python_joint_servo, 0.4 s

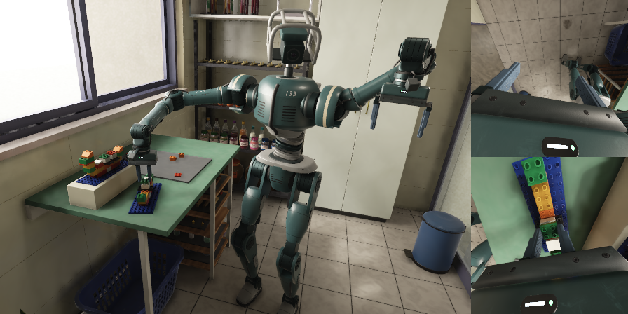R joints 78 57 -93 77 -93 76 -19, 508 -398 96, -1 0 -100, 63 -78 -1, 30. L joints 10 128 -1 93 128 -97 2, 332 479 451, 0 0 -100, 0 -100 0, 110. Torso joints 463. Base. Camera 1275 559 679, -78 -51 -37, -56 83 4
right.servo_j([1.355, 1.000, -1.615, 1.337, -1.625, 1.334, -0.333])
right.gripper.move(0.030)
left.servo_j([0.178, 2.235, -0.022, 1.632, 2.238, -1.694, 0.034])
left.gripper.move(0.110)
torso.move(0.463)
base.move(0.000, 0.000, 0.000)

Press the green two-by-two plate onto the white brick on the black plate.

right.servo_j([1.344, 1.001, -1.618, 1.342, -1.630, 1.320, -0.326])
right.gripper.move(0.020)
